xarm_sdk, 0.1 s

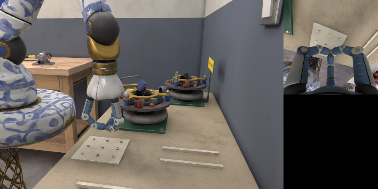R 401 -81 70, 0 1 -100, -15 -99 -1, 8, tips 0 -11 132, 10 6 132, -11 6 132. Base. Camera 580 -574 317, -17 94 -28, 98 18 1
arm.set_servo_cartesian([400.6, -81.1, 70.0, -179.5, 0.0, -8.8])
arm.set_gripper_position(47)
arm.move_thumb(0.0, -11.4, 131.6)
arm.move_index(10.2, 6.0, 131.7)
arm.move_middle(-11.1, 5.8, 131.5)
base.move(0.0, 0.0, 0.0)

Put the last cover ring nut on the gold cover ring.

arm.set_servo_cartesian([401.9, -60.3, 91.6, -179.5, 0.1, 20.3])
arm.set_gripper_position(0)
arm.move_thumb(0.0, -3.5, 126.3)
arm.move_index(-0.6, -0.5, 123.6)
arm.move_middle(0.2, -0.4, 123.5)
base.move(0.1, -0.1, 0.0)
